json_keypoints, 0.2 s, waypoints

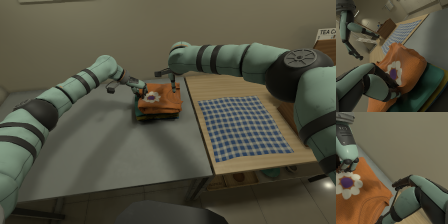R 626 69 165, 0 -1 -100, 96 27 -1, 81, tips 13 -11 103, 18 89 104, 4 89 105. L 601 211 86, 6 -6 -100, -25 97 -7, 0, tips 12 -30 105, 18 -42 105, 4 -40 105. Base. Head 8 46. Camera 122 13 596, 62 10 -78, 14 -99 -1
{"right": {"points": [626.3, 70.0, 284.6, 577.3, 56.0, 164.9, 674.2, 82.7, 164.4], "thumb": [12.6, -10.5, 103.2], "index": [17.9, 88.9, 104.3], "middle": [3.6, 89.5, 105.3]}, "left": {"points": [594.7, 217.7, 205.3, 598.8, 220.6, 85.0, 603.9, 201.3, 86.3], "thumb": [12.5, -29.6, 105.4], "index": [17.7, -41.8, 105.4], "middle": [3.9, -40.4, 105.4]}, "base": [0.0, 0.0, 0.000], "head": [0.139, 0.803]}

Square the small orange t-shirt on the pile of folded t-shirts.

{"right": {"points": [626.3, 70.1, 284.6, 577.3, 56.1, 164.9, 674.3, 82.8, 164.3], "thumb": [12.6, -10.5, 103.4], "index": [17.9, 89.3, 104.5], "middle": [3.6, 88.9, 105.3]}, "left": {"points": [589.7, 219.9, 205.2, 593.5, 222.8, 84.9, 599.1, 203.6, 86.3], "thumb": [18.1, -70.0, 81.5], "index": [15.0, -16.8, 90.4], "middle": [4.7, -26.8, 97.0]}, "base": [0.2, 0.0, 0.000], "head": [0.138, 0.803]}
